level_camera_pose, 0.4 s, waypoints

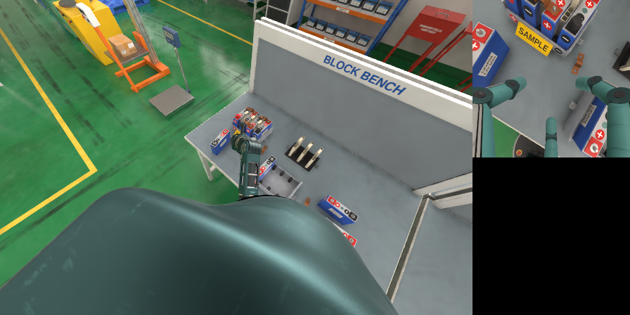R 46 705 464, 20 88 44, 80 11 -58, 81, tips 0 -49 153, 42 24 153, -43 25 153. Base. Camera 869, 0 87 49, 100 0 0
R511676366520588544580511442081t500500500i500500500m500500500 B500500500

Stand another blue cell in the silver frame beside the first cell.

R480677390526574562586511451082t500501500
